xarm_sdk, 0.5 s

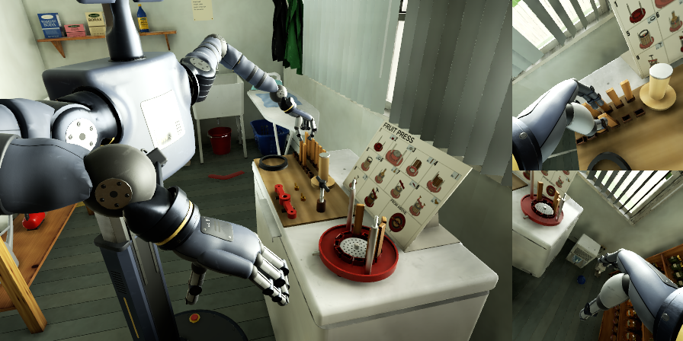R 430 -310 326, 0 0 -100, 87 50 0, 96, tips 15 -12 123, 21 106 124, 4 106 125, -13 107 122, -28 104 102. L 309 668 161, 10 -15 -98, -85 -52 -1, 24, tips 15 -27 125, 24 -66 126, 6 -66 125, -10 -41 65, -22 -39 59. Base. Camera 579 -576 667, -33 82 -46, 93 35 -5
right.set_servo_cartesian([429.6, -310.3, 326.0, -179.8, -0.1, 119.7])
right.set_gripper_position(850)
right.move_thumb(14.9, -12.1, 123.1)
right.move_index(21.1, 105.6, 124.2)
right.move_middle(3.9, 106.3, 125.3)
right.move_ring(-12.5, 106.7, 121.6)
right.move_little(-28.2, 104.4, 102.2)
left.set_servo_cartesian([309.3, 667.9, 161.2, -179.6, -10.0, -58.8])
left.set_gripper_position(216)
left.move_thumb(15.3, -26.8, 124.7)
left.move_index(23.8, -66.0, 125.5)
left.move_middle(6.3, -66.4, 125.5)
left.move_ring(-9.6, -40.7, 65.4)
left.move_little(-21.5, -38.9, 59.3)
base.move(0.0, 0.0, 0.0)

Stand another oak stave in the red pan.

right.set_servo_cartesian([430.1, -310.8, 325.6, -179.8, -0.1, 119.7])
left.set_servo_cartesian([306.0, 673.1, 148.2, -179.6, -10.0, -58.3])
left.move_thumb(15.5, -26.9, 124.8)
left.move_index(23.9, -65.9, 125.5)
left.move_ring(-9.6, -40.6, 64.9)
left.move_little(-20.5, -38.8, 59.1)
base.move(0.1, 0.0, 0.0)
